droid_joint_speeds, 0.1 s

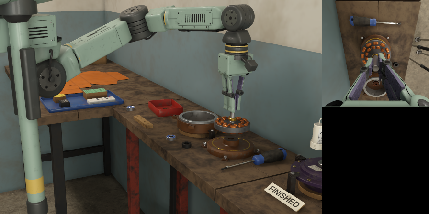R joints 2 111 87 87 70 94 22, 598 -402 940, 0 0 -100, -93 36 0, 13. Torso joints 603. Base. Camera -400 -1068 1282, 69 66 -28, 69 -72 0

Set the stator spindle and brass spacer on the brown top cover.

[0.00, 0.00, 0.00, 0.00, 0.00, 0.00, 0.00, 1.00, 0.000, 0.000, 0.000, 0.00]
